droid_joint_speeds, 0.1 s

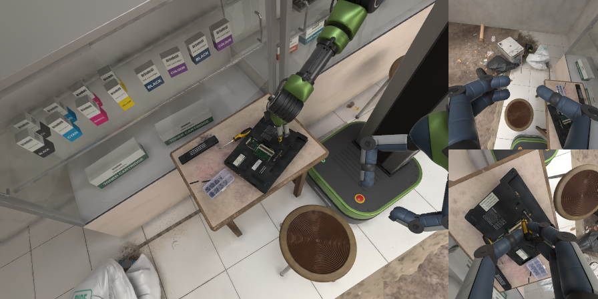R joints -14 7 61 -30 -90 -55, 433 -177 808, -2 7 -100, 26 96 6, 0, tips 0 -7 144, 12 14 146, -12 6 146. L joints 10 -2 132 47 -87 79, 558 202 1234, 76 0 -64, 1 -100 1, 38, tips 0 28 129, 12 -27 130, -12 -27 130. Torso joints 822. Camera 734 207 1608, -10 -48 -87, -84 51 -18

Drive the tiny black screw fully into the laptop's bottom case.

[0.25, 0.16, -0.23, 0.96, -0.44, 1.64, 1.00, 0.000, 0.000, 0.000, 0.000, 0.000, 0.000, 0.000, 0.000, 0.000, 0.00, 0.00, 0.00, 0.00, 0.00, 0.00, 0.70, 0.000, 0.000, 0.000, 0.000, 0.000, 0.000, 0.000, 0.000, 0.000, 0.000]
